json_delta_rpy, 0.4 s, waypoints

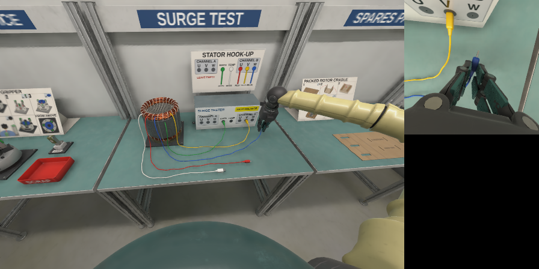R 747 -409 96, 16 -4 -99, -19 -98 1, 13. Camera 133 -6 629, 73 -4 -68, -6 -100 0

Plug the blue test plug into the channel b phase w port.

{"arm": {"position": {"x": 50.4, "y": 4.9, "z": -16.0}, "rotation": {"roll": 0.0, "pitch": -0.7, "yaw": 12.2}, "grip": 0.00}}
